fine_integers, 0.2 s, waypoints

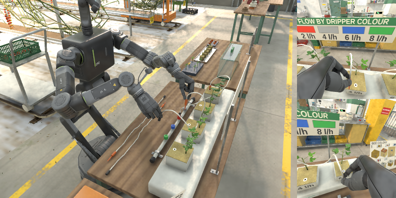R 606 -269 280, 30 37 -88, 82 -57 3, 0, tips 15 39 125, 16 57 127, 6 44 68, -10 41 60, -22 40 55. L 667 -69 278, 24 -52 -82, -92 -40 -1, 0, tips 15 -39 125, 16 -56 126, 7 -44 69, -10 -41 61, -22 -40 55. Base. Camera 953 -1012 917, -40 73 -56, 88 47 -1
60633,-26873,27979,-25361,-13322,-6662,0,1508,3939,12508,1600,5650,12660,620,4371,6780,-999,4138,6039,-2153,4015,5487,66680,-6914,27838,22823,-14960,7204,0,1466,-3905,12489,1615,-5554,12637,665,-4396,6869,-1028,-4117,6082,-2155,-4009,5489,0,0,0

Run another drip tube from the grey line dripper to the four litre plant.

62921,-26389,27859,-24657,-12438,-8056,22,1594,4898,12211,1774,4545,12312,617,4369,6821,-991,4157,6053,-2115,4014,5478,68976,-8832,26589,22566,-14549,7754,0,1559,-4830,12207,1754,-4547,12318,666,-4397,6925,-1034,-4122,6143,-2109,-4004,5544,1,5,0
